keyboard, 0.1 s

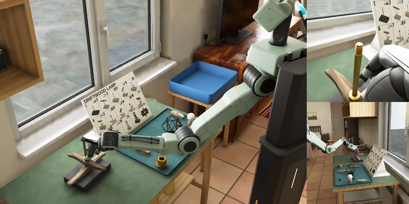R -321 1076 1249, -50 87 -2, -3 0 100, 20, tips 19 28 148, 20 84 150, 8 51 82, -14 51 74. Base. Camera 1196, 0 53 85, 100 0 0

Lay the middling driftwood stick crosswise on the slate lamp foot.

> d2 r3 w1 ring 0 -1 1
